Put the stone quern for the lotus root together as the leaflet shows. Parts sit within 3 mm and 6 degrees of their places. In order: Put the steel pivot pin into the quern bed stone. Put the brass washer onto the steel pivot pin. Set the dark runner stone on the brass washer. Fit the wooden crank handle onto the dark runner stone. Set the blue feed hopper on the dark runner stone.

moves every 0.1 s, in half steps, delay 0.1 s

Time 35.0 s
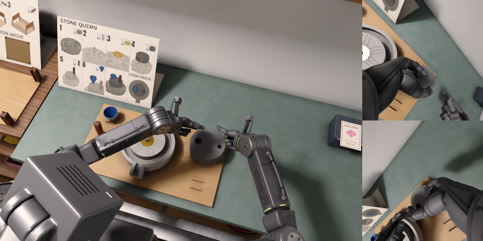C558 R539758399422541547557576530034t548525597i515596597m504547592r491534573l485533558e566720296 L519757405591541498533424444034t513484605i520438606m505437605r492467555l482467550e421731356

Rt504560465i507520488m500581494r494587510l480562520
Rt486542474i504508493l487560498
Rt482522487i502506494l497537484
Rt491506498i501504496r500508492l500512491
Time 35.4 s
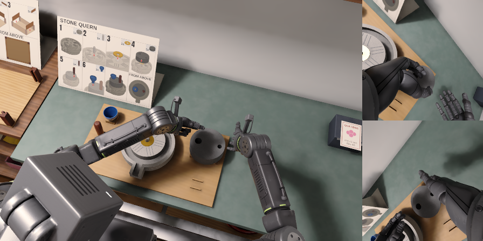C558 R539758399422541547557576530025t552585562i522618584m504628587r485619585l466598576e566720296 L519758405591541498533424444034t513484605i520438606m505437605r492467555l482467550e421731356

Rt495502501i501503497l501505496 Lt500499500
Rt497501501l501503498 Lt513493500i501492500m500496501r500500501
Lt534478494i502470496m500482503r499500513l500502504
Lt542461481i502454486m499454496r497478540l497495524
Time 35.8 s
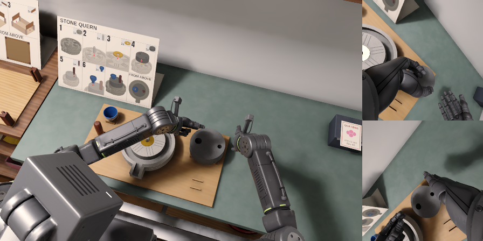C558 R539758399422541547557576530025t547587563i523620581m504628586r485622582l467603572e566720296 L519757405591541498533424444036t528477605i521426606m506431607r492467559l482468551e421731356

Rt501500500 Lt530449467i501457479m498444483r494435539l489465537
Lt501448462i500475483m498457479r495418513l480437520
Lt488465474r497439489l486440499
Rt499500500 Lt489484488i500494494m500493493l497465487
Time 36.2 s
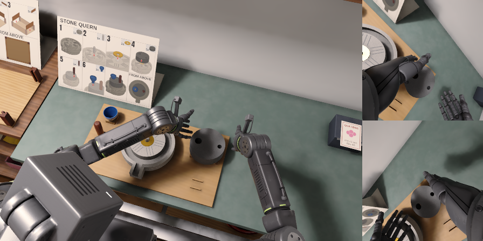C558 R539758399422541547557576530025t548587563i523620581m504628586r485622582l467603572e566720296 L519757405591541498533424444026t553418565i522384586m504374589r486389592l465411583e421731356

Rt499501500 Lt494495496m500498497r499492493l501490493
R497502498 L498502499t497499500m500499498r499494495l501494494
R494522498t501500500 L501522498
R491546499498500499500t499500500 L503546495r500498497
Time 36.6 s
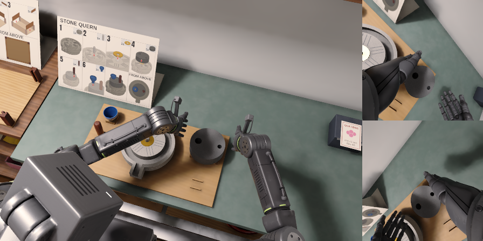C558 R539758399422541547557576530025t547587563i523620581m504628586r485622582l467603572e566720296 L519758405591541498533424444024t547413562i522380582m504372586r485379583l466399574e421731356

R488570500t499500500 L507570493r500499498e514508485
R486582500 L509584494e520508484
R481580500t496502500 L511580493e524504484
R478568501t498501500 L513566491r500498497e527498491
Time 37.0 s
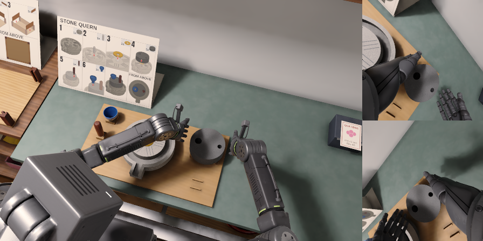C558 R537771400421541546557577529024t546587563i523620581m504628586r485622582l467603572e562725297 L521771404591540498533424444025t546413563i522380582m504371586r485380584l466397572e424733353

R475544503 L518542490e528492497
R468522506 L524522489e529484502
R468508506t502499500 L527506491r500498497e530482505
R467500507 L527500491e529480506
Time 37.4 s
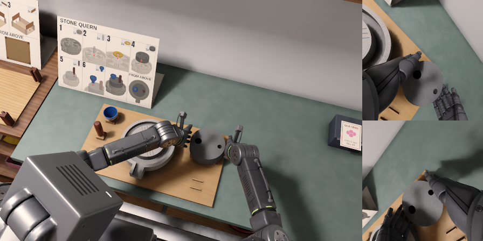C558 R533776401422541547557576529024t545588563i523620581m504628586r485622581l467603572e559727298 L525776403591540498533424444025t546413563i522380582m504371586r485379584l466397572e428731352

R470498507r500501499 L525498490e529480506
R468498506 L528496489e530480505
R464498508l500499501 L531498489r500503504e531480503
R463498510r500496506 L531496489499500497500r500504504l501501501e532482501
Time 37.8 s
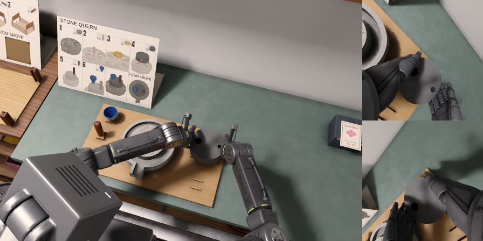C558 R530776401423543547559575528027t547587563i523621580m504632581r485627575l466606568e558728299 L528776402590543499535425444026t546413563i522380582m504370583r485374576l466395569e431729354

R464498508m499497504r500494508l500497504 L528496489m500501502r500505506e526486500
Ri499498502l500496505 Lm500501502r500507507
Rm499495506 Lm500503504r500508509
Ri499498503m499494508r500491511l501494507 Lm500504505
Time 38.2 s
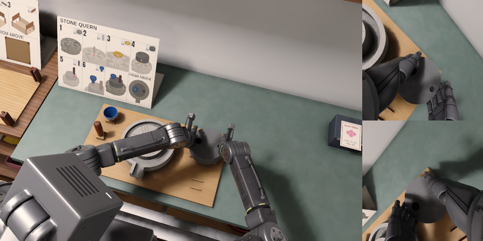C558 R529777402424545547561574528028t547587563i523622579m504634579r485628573l466607566e558728300 L529777402589545500538426444028t546413563i522378580m503366579r485373574l465393566e433727354

Ri499497505m499493509r500490512 Li500502502r500508509l502504506
Ri500498503m499493509r500488514l501493508 Li500502503m500505507r500509511l502505507
Ri499495506m500492510r500486515l501492509 L517494487m500506508r500511512
R468496506m500492510r501486516l502492509 L519494488m500507509r501511513
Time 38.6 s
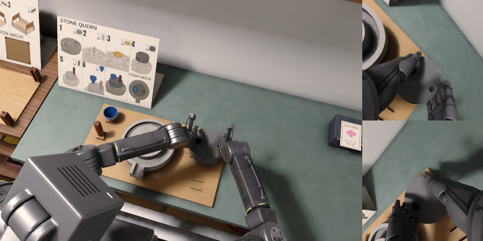C558 R529777402424545547561574528029t547587563i523624577m503633580r484627574l465606567e558728300 L529777402589545501538426445029t546413563i522378579m503366579r484373573l465393566e433727354

R465488506i499494507m500491510r501486516l502492509 L520486487i500504504m501508510r501512514l503506508e511488502
R465474506i499493507m500491511r501485516l502492509 L520472487m501508510l503507509
R461454506i499493507m500490511 L517452487i500504504m501509511r501513515l503508510
R456436506i500493507m500489511r502484516l503492508e508486510 L512430484i500503504r501514516
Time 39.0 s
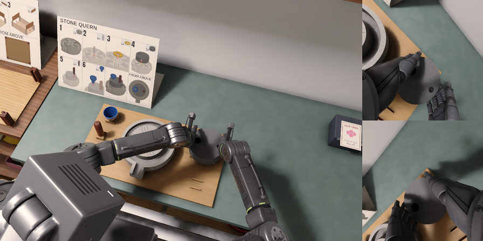C558 R529775402425546547562574527026t547587563i522621581m503631583r484625577l465604570e558727300 L529775403589546501539426445028t546413563i523379580m503367580r485373574l465393566e431726356

R444416503i500496504m500490510r502483516l503493507 L505410482i500503504m501510512l504509511
R434398503i500493507m500490511r502483516l504493507 L494394480m501511513r501515516l504510512
R417392504i501496503r502483517l504494507 L478388482m501512513r501515517l504511512
R399396507i500493506m499490511r503482517 L460392484m502513514r501515517l504511512
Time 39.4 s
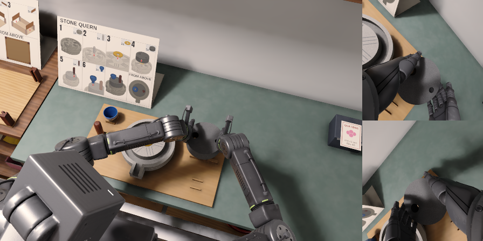C558 R526764402425546548562574527025t547587563i522620582m504630585r484624578l465604570e561724300 L525764403589546501539427445027t546413563i523379581m503368581r485374575l465394568e426725359

R378416506i500497501 L442410487m502513514r501516517l505512512
R360442504m498489511l504493508 L424436485i499503504m502513514r501516517l505513513e412502515
R349464504i500498499m498488511r502482517 L413460485m501514514r501517518l505513513e403506507
R341482504i500498500m498488511r502481517l504492509 L406478483i499502502m501514514r501518518l506514513e398510497
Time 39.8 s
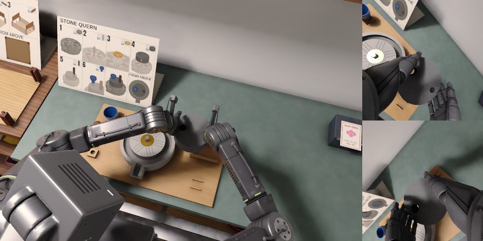C558 R513752402425547547563573526025t547587563i523619582m504630584r485625578l466604570e560723304 L511752403589546502539427444026t547413563i523380582m504370584r485375577l465395569e413724363

R340490503i500498501 L405490482i499502502r501519518e396512489
R340496503i500499500r503478520l504492509 L405496482i499503503m500513513r501519518l506514512e396510482
R342496502i500499501r503477521 L406496483i499502502r501519518e398506478
R344496503i500499502r503476521l505491510 L409498483i498501501r501520518e401502473
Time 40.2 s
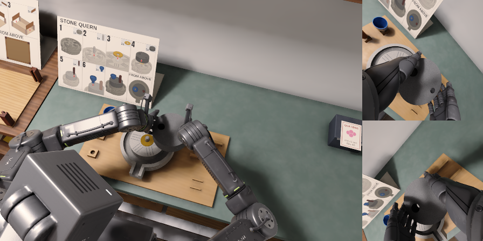C558 R493752403425547547563573526025t547587563i523619580m504630583r484626576l465605569e551727311 L492752403588547502540427444024t547413563i523381583m505371586r485376579l466397571e395725363

R359494503i500499503m498488512r503475522 L424496482m499514512l506513511e414498474
R377494503r503474522 L445496482i498501500
R406492502i499498503m497489512r503474523l506490511 L473494483i498501499m499513511r501520518l506513511
R432492502i499497504r503473523 L501494484i498501499m498512510r501521518
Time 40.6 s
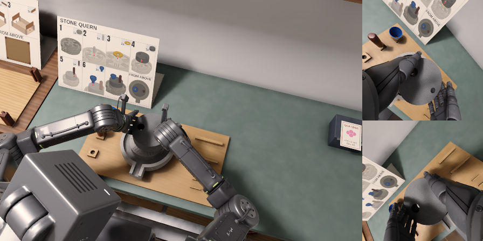C558 R475753403425547547563573526025t547587563i523620581m504630583r484625577l465605569e540731318 L474753403588547501540427444024t547413563i523381583m505372587r485376579l466397572e376723359

Ri499498503m497488513r504472523l506489511 L520492484i498500499m498511510
Ri499497503m498486514r504473522 Li498500498r501522518l507513512
R466490502i499498502r504473522l506489511 L532490483496504483500i498499497
Rl507488511 Li498499497r502524519
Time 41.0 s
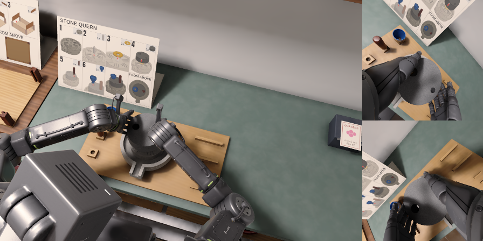C558 R474753403425548547563573526025t547587563i523619583m504630585r485625578l466604570e538731319 L472753403588547501540427444025t547413563i522380582m504372586r485376579l466397571e374722358

Ri499499502m497486513l507487511 Li499499496r502525520
Rl507487512 Li499499496m498511511l507513512
Ri499500501 Li500498496
Ri499501500r503473522 Li501501502l507513512
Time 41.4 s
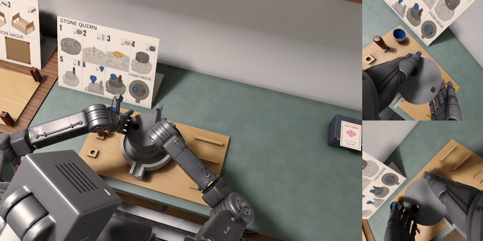C558 R474753403425548547563573526024t547587563i523619583m505629586r485624579l466604570e538731319 L472753403588547501540427444026t547413563i521379579m505371585r485376578l466396571e374722358

Li501501503m497512512
Ri499497503m496487512 Lr502526521
Ri499496504r503472522l507487512 L534492484m497513512l508513512
R468496501504500517500i499500500 L533496485495506482500r502527521
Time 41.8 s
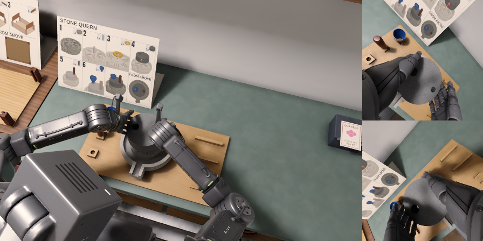C558 R474753403426548547563573526024t547587563i523620583m505628587r485624580l466603571e538731319 L472753403588547501540427444026t547413563i522379581m504370585r485376578l466396571e374722358

R469502500502502515500m495488511 L535502486495508482500r502527522
R471508501i499501498r503472521 L535506486492508483500m497513512r502528522l508514512
R470510502502500515500 L536510485494508484500
R468510501m495489511 L534510484r502528522
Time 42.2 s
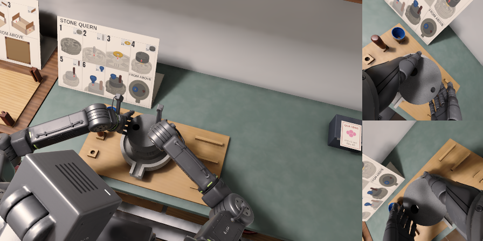C558 R474755403426548548564573524024t547587563i522620582m504628587r485623580l466603572e538732319 L472754403588547498538426445025t547413563i522379581m504371585r485376578l466396571e374723358

R466510502i499500498m495489510 L532510483l508515512
R466510502505498515500i499500498 L532510483496504483500m496513512
R466510502i499500498m495489510 L532510483
R467510500i499500497e486508500 L533510485
